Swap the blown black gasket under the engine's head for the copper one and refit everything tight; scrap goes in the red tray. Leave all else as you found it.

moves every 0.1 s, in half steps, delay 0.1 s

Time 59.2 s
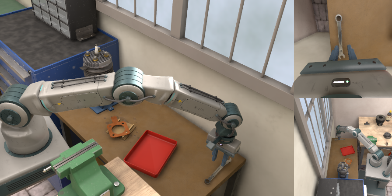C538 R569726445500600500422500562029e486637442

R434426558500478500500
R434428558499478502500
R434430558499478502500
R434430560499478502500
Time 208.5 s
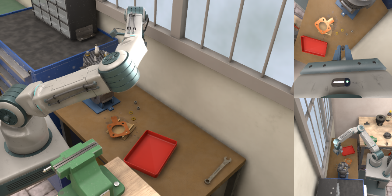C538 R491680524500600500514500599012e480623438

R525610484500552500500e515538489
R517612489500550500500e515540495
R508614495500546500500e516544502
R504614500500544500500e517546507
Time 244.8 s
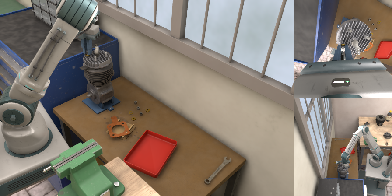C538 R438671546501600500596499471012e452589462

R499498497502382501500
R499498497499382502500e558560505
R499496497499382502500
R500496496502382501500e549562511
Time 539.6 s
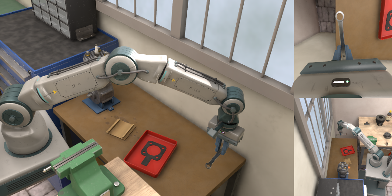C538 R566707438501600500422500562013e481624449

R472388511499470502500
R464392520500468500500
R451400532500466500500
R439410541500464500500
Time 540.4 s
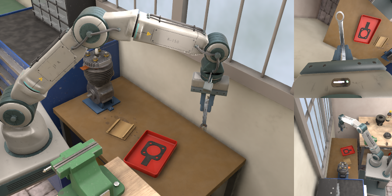C538 R549667448500600500402500521013e460595454

R412478571499472502500
R409488574499474502500
R410494577500474500500
R411498575500476500500
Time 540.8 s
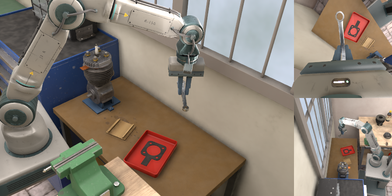C538 R529661464500600500400500498013e443583457

R411498575500476500500
R410500577502476501500
R411498575501474503500
R411500575499474502500
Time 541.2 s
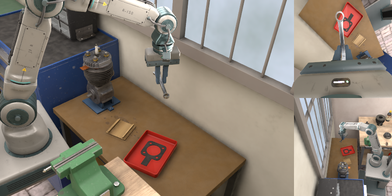C538 R513660478501600500402501482013e429576459

R411500575500474500500
R409500574500476500500
R409498574500476500500
R411498575499476502500
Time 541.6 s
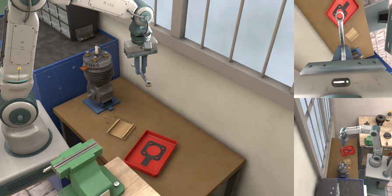C538 R495661493501600500406500465013e418573459

R413498575499474502500
R411500575502474501500
R412506573502474501500
R417514569500474500500
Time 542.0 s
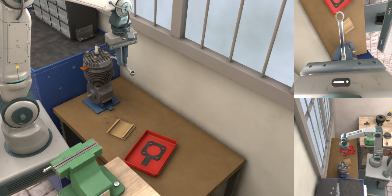C538 R475660511500600500415500447013e410571459

R442536548499478502500
R471552525500484500500
R491546507502490501500
R497524501
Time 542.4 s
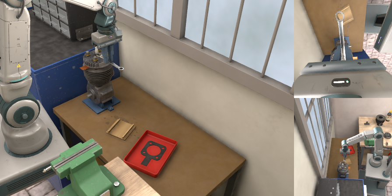C538 R462667521500600499425500434013e409571461

hold
hold
hold
hold
hold
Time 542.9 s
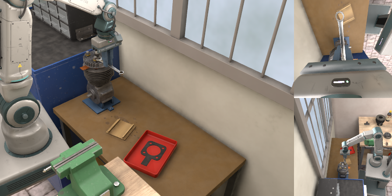C538 R462670521500600500426500433013e410571462

R502500501
hold
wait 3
R497498501
R492500503
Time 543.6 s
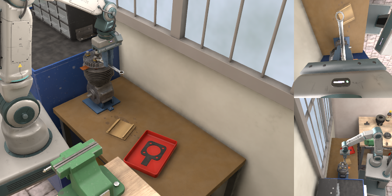C538 R462670521500600500426500433013e410571462

R490502505
R492504505
R491502507
R486502509
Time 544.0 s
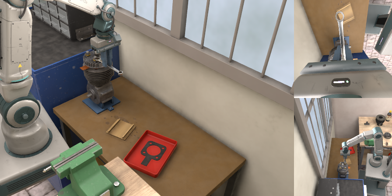C538 R461671522500600500426500433013e410571462

R483500511
R483500511
R482500512
hold
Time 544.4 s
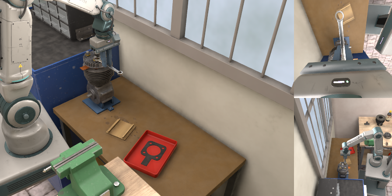C538 R461671522502600499426501433013e409571462

hold
hold
hold
hold
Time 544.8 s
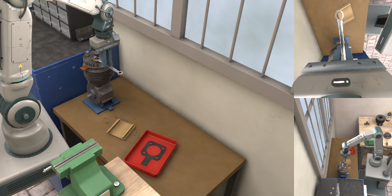C538 R460671522502600499425501433013e409571462

hold
hold
R488500508
R493500506
R503498499
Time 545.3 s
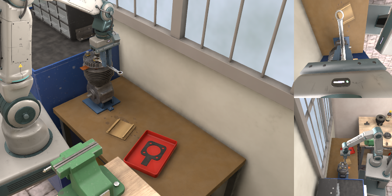C538 R460671522502600499426501433013e409571462

R511496494
R512496492
R509498493
hold
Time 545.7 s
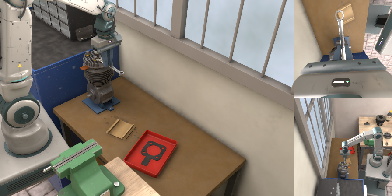C538 R461670522500600500426500432013e410571462

R501498498
hold
hold
hold
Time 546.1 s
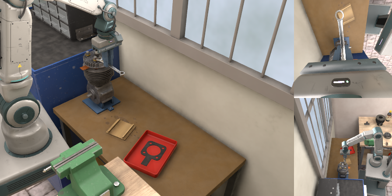C538 R462670521500600500426500433013e410571462

R499500502
hold
R497500501
R495500502
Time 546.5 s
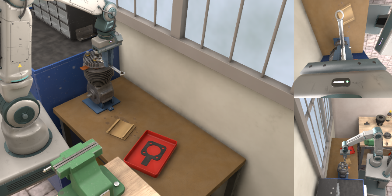C538 R462670521500600500426500433013e410571462

R492500505
R491500507
R491500507
R491502507
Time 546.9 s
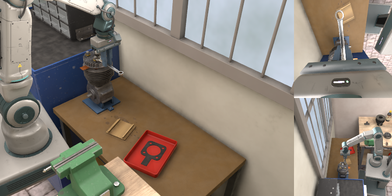C538 R461670522500600500426500433013e410571462

R491502507
R489502506
R492500505
R494500504
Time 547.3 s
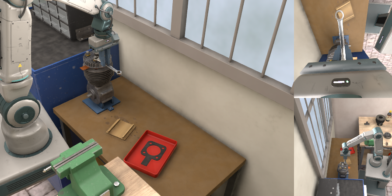C538 R459671523500600500426500433013e409571462

hold
hold
hold
R497500497500508500500
R493500495500518500500
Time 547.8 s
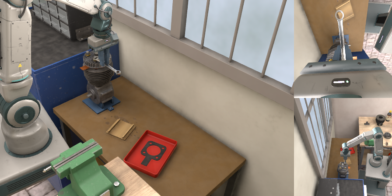C538 R458671524500600500426500433013e409571463

R488500491500528500500
R487500490500534500500
R483500489500538500500
R482500491500540500500
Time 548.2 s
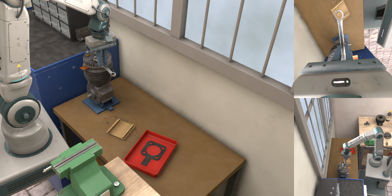C538 R456671522500600500416500445013e407571461

R481500493500540500500
R480500492499540502500
R479500494499542502500
R478500496499542502500
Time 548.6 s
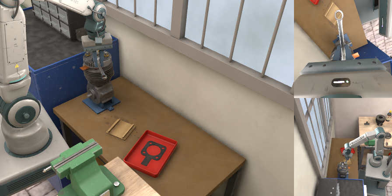C538 R453671520500600500405500468013e405570459

R477500498499542502500
R477500498500542500500
R477500499500544500500
R476500501499544502500
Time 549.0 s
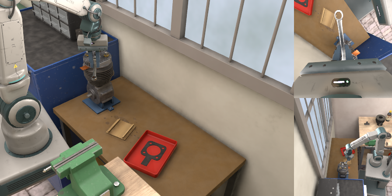C538 R449671519500600500400500494013e402570458

R477500504499542502500
R477500504499542502500
R481500505499536502500
R484500507501530503500
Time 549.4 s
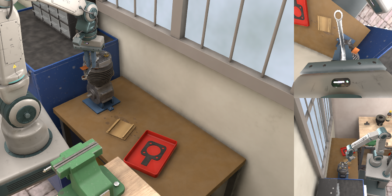C538 R445671520501600499403501523013e400570456

R490500505
R494500504502512501500
hold
hold
R499500504501500503500
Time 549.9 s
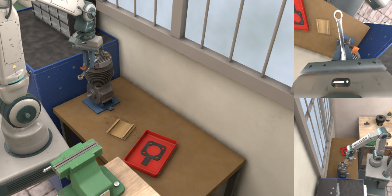C538 R444671520501600500405501530013e400570456

R503500503499492502500
R506500500500486500500
R509500499500484500500
R506500496502488501500
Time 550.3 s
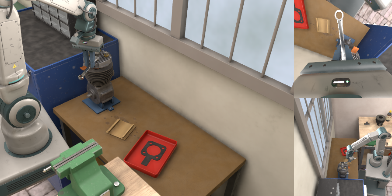C538 R444671520500600499404500527013e400570457

hold
R501500492
R501498486
R502500479
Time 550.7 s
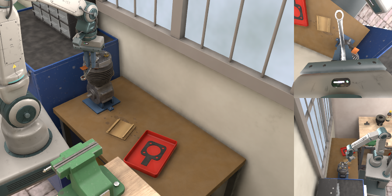C538 R445671519500600500402500520013e400570456

R504500480500498500500
R510500487498486499500
R519498495498472499500
R525498501500464500500
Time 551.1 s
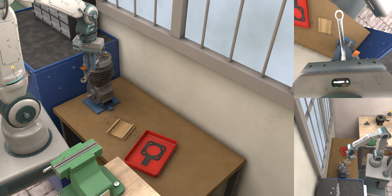C538 R445671516500600500402500519013e399569454

R525498501500464500500
R525498503500464500500
R524498505501462498500
R523500507500462500500
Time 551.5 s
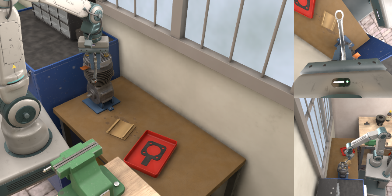C538 R451670516500600499400500491013e401570456

R522498509500464500500
R524498509500464500500
R523498511502464501500
R521500512502464501500
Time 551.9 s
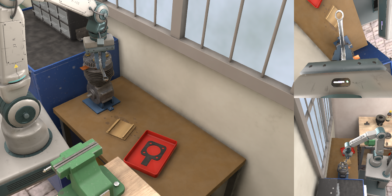C538 R455670517500600499406500466013e405570459

R520500514501464498500
R519498516501464498500
R518498515500464500500
R517498517500464500500
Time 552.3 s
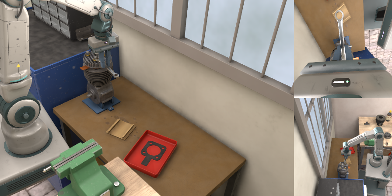C538 R459670520500600500416500445013e408571461

R515500517500466500500
R510498513500478500500
R505498504500490500500
hold
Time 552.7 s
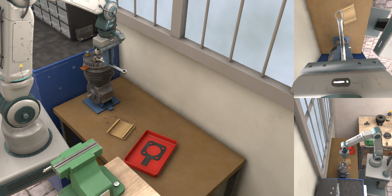C538 R463670523500600500433500426013e411572464

hold
R498500499
R496500500
R492502503
R492502505
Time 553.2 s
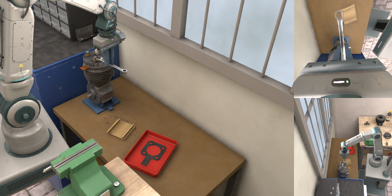C538 R463670523500600500434500425013e411572464

R490504505
R487502506
R484502507
R489500506
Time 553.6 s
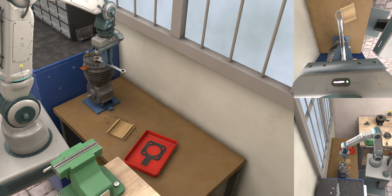C538 R461671524500600500434500425013e411572464

hold
R497500501
hold
hold
